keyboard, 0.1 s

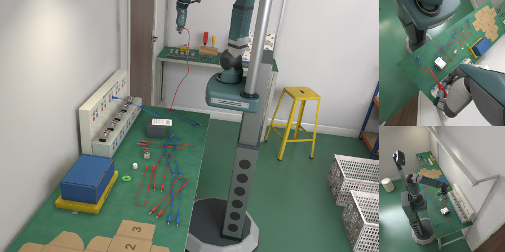R -16 439 1972, -10 72 69, -10 68 -73, 0, tips 19 37 105, 19 57 107, 7 45 62. Base. Camera 1824, 4 47 88, 100 -8 0

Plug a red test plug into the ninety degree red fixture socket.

> thumb -1 -3 2 index -1 2 2
